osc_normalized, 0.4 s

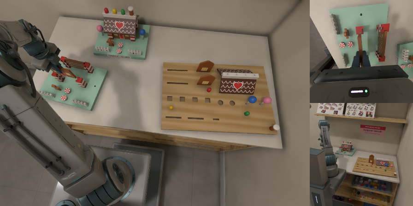R 479 337 153, 0 0 -100, 99 -13 0, 7. Base. Camera 144 -149 797, 34 5 -94, 13 -99 0

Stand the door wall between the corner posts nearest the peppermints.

[-0.003, -0.003, -0.116, 0.000, 0.000, 0.000, 1.00, 0.000, 0.000, 0.000]
